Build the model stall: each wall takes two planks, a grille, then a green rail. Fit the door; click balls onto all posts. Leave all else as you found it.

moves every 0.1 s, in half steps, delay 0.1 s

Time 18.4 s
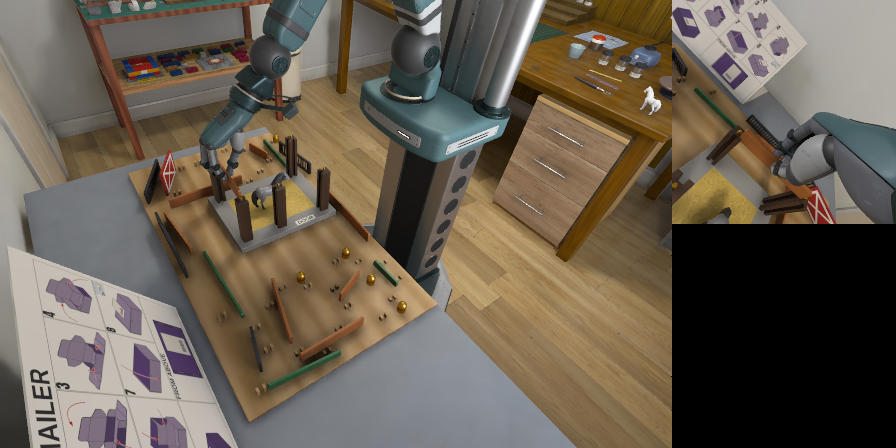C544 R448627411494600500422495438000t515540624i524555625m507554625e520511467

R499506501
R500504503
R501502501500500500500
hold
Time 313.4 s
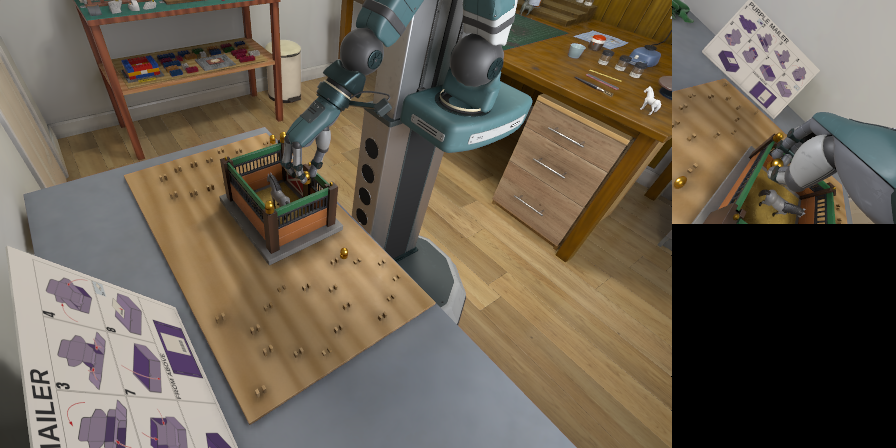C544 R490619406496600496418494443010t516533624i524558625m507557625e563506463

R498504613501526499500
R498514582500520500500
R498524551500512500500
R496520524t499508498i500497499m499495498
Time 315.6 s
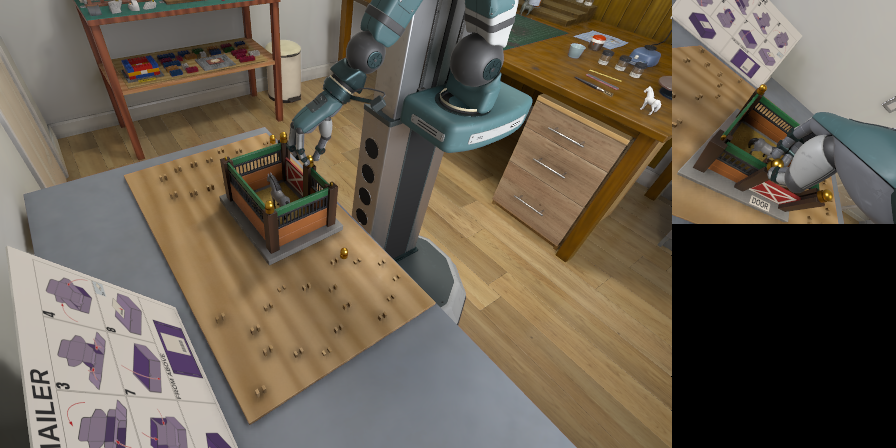C544 R490627427496600498410496456010t515532624i524557625m506557625e564506468

R500504500t500511497i499495499m500493497
R500506500t500512497
hold
Rt500514496i499495498m499492497
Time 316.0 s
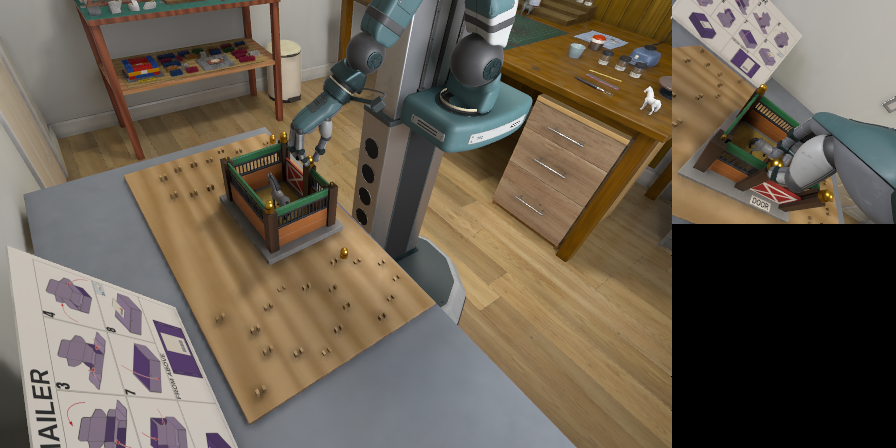C544 R490627427496600498410496456009t516533624i524557625m507557625e564506468

Rt500515495i499494498m499491496
Rt500517494i498493497
hold
R500502500
R500498500
hold
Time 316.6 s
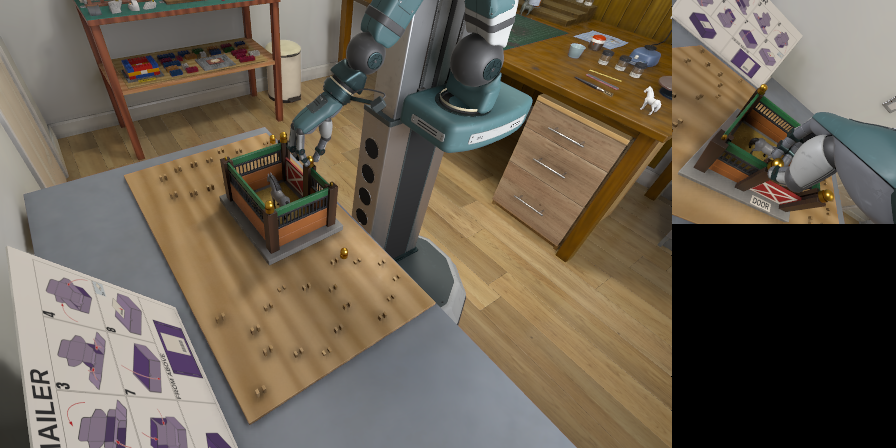C544 R490627427496600498411496456009t516533624i524557625m506557625e564506468

R499498501
Rt500514496i499494498m500492496
Rt499512497i499495499m500493497
Rt499514496i499494498m500492496
R500498500t500516495i499493498m499491496
Rt500513496i499494498m499493497
Rt500504499i499498500m500498499
Rt500499500i500502500m500501500
Rt500497500i500504500m501503500
Rt500495500i500505500m500505500
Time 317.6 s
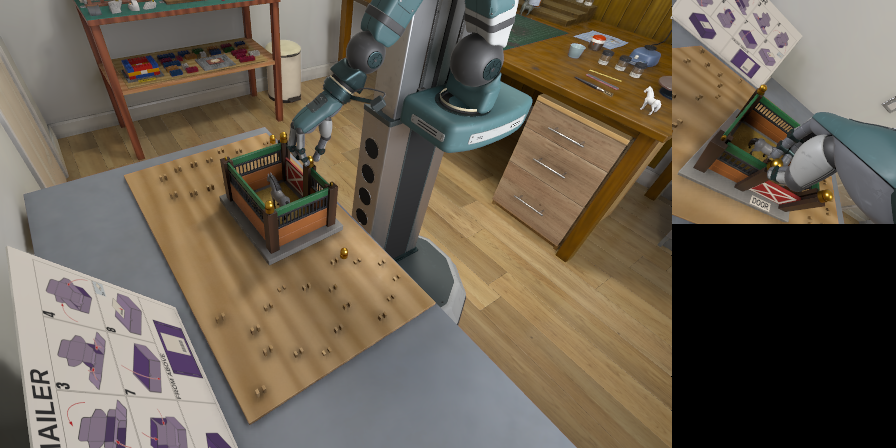C544 R490627427496600498410496456012t516532625i524558626m506558625e565506468

Rt499492500i500509500m500510500
Rt499495500i500507500
Rt500498500m500505500
Rt500501500
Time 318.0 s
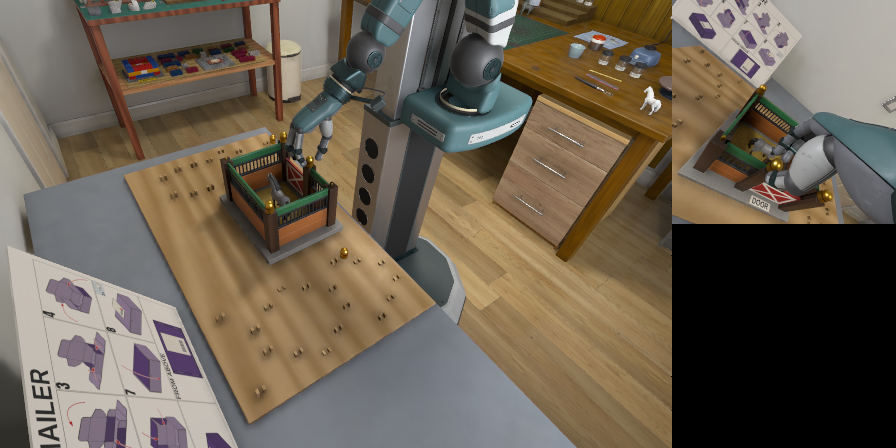C544 R490626427496600498410496456027t515525625i524567625m506567625e565506468

hold
R500496500t500503500i500499500
R503478494500498500500t500502500m500499500
R510460484500494503500
R528466454497484506500i500499500
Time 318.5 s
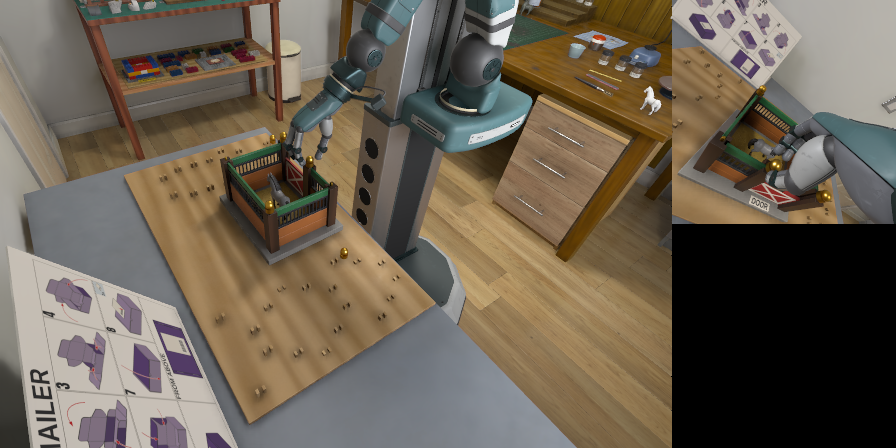C544 R490624426496600498411496455025t515527625i524567625m506567625e568505470

R549484422496474507500m500499500
R558498400496466507500
R564506395494464509500
R564522398493466510500
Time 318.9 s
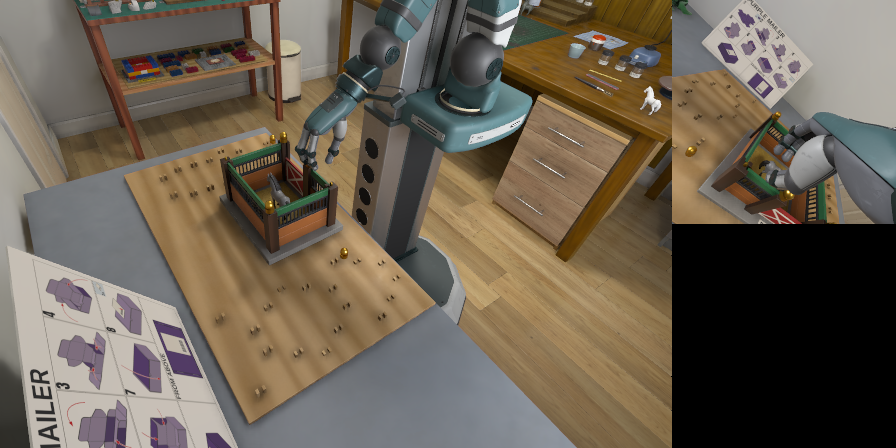C544 R498620413492600496419491441024t515528625i524566625m506566625e571504469

R560540405493470507500
R547560423494478506500
R533574446494484503500
R522584469
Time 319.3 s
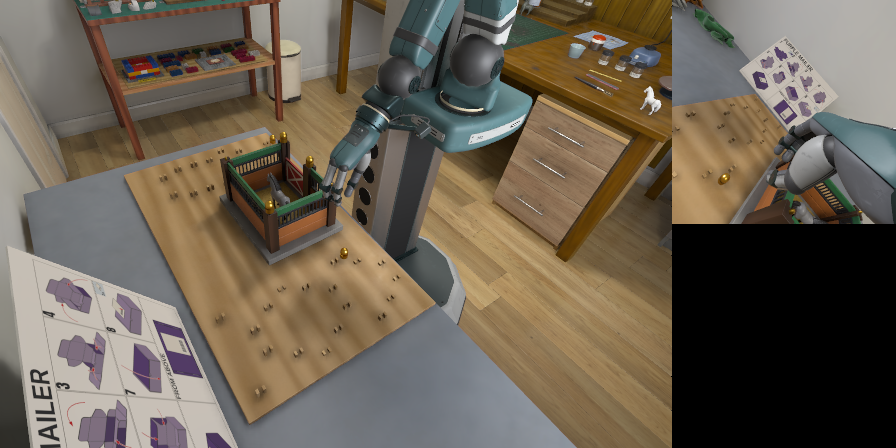C544 R508627395487599490434484426024t515528625i524566625m506566625e565507459

R514586483497496500500
R507576493
R503558497
R501532499
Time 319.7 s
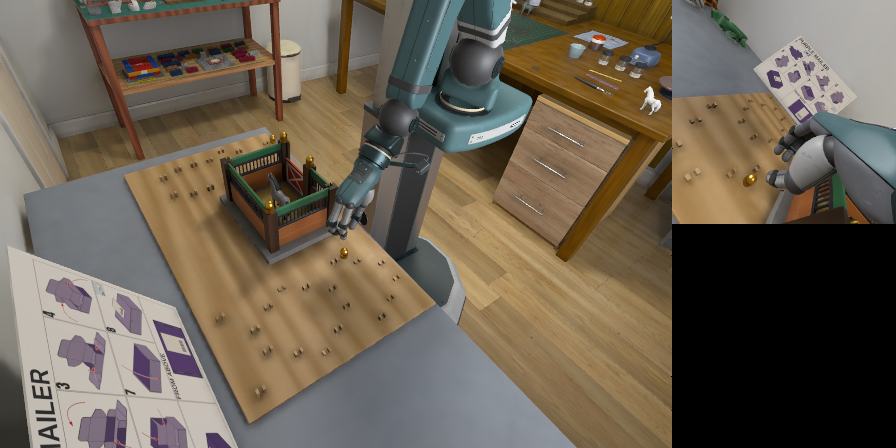C544 R511644391487598488437483424024t515528625i524566625m506566625e554515444

hold
hold
hold
hold
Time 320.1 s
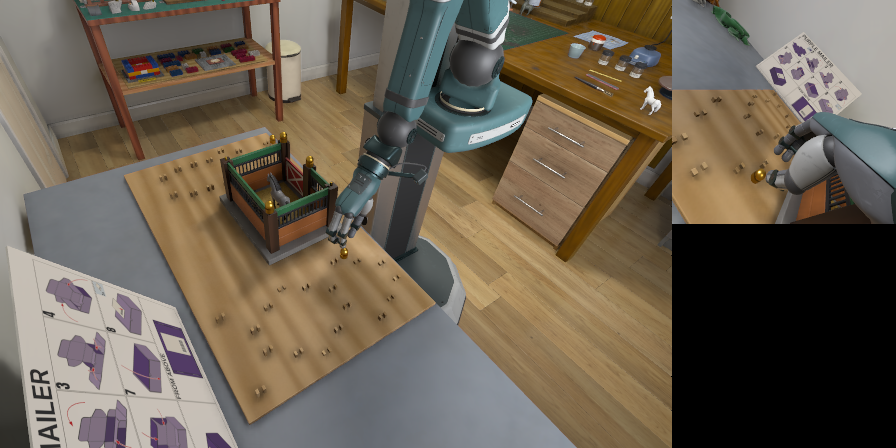C544 R511648390487598488437482424024t515528625i524566625m506566625e551518441

hold
R501498499
hold
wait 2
R501516501
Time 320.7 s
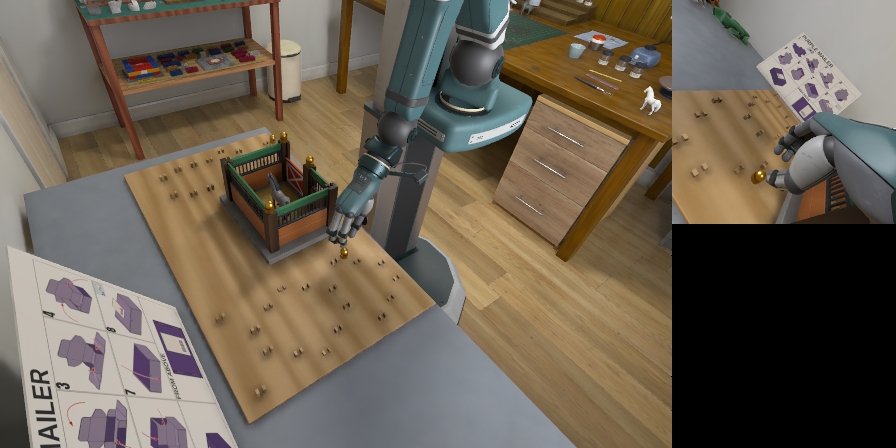C544 R511648390487598488437482424024t515528625i524566625m506566625e551518441

R501532501
R501540501
R500536500501498501500
R501530501
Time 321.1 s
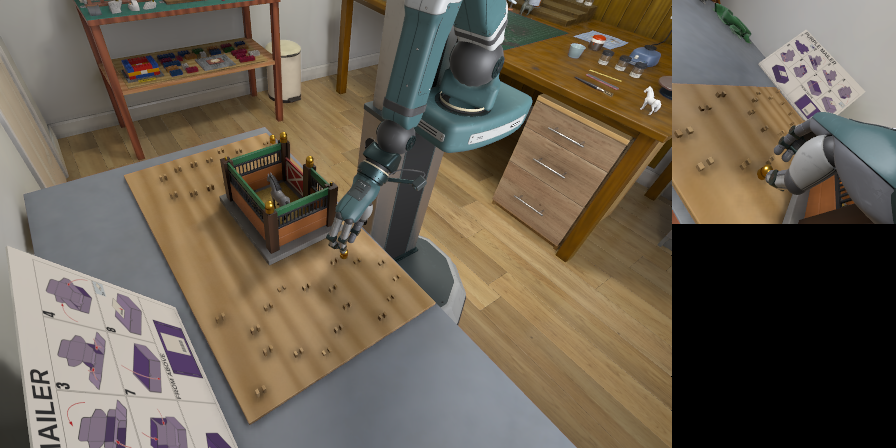C544 R512654390487598488437483424024t515528625i524566625m506566625e547523436

R500524500500500500500
R500514500
R500506500
hold
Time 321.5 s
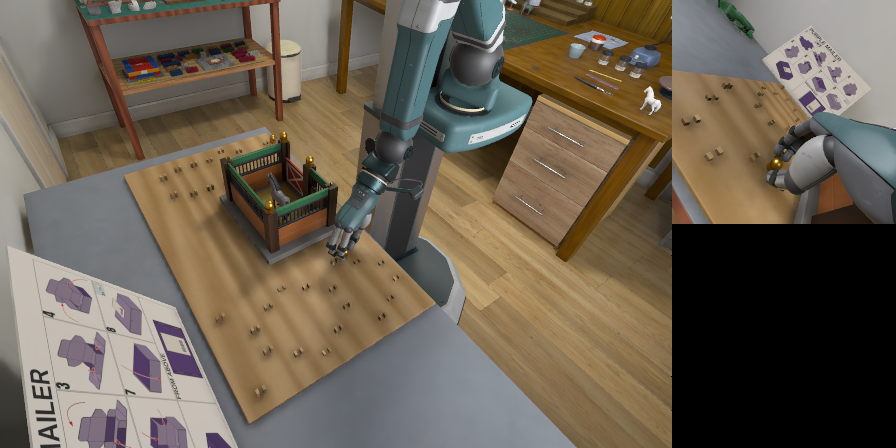C544 R512659390487598488438483424024t515528625i524566625m506566625e545525434

Rt500505500i500495500m500496500
hold
Rt500505500i500494500m500495500
Rt500505500i500494500m500495500
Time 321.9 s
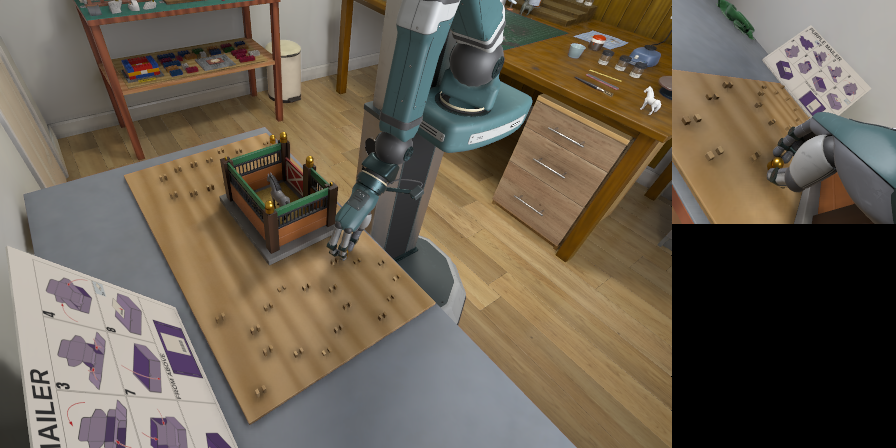C544 R512659390487598488438483424015t516532625i524561626m506562625e544525434

Rt500505500i500494500m500495500
Rt499500500i500499500m500495500
Rt500504499i499498499m500499500
Rt501509497i499497498m500499498
